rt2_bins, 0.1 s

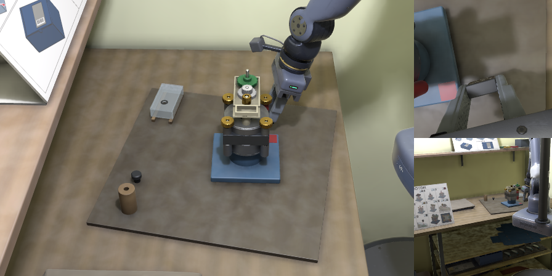R 352 -272 58, 29 -9 -95, -29 -96 0, 35. Camera 823 742 942, -23 -72 -65, -95 32 -2

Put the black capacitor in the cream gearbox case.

0 128 128 148 128 128 128 197
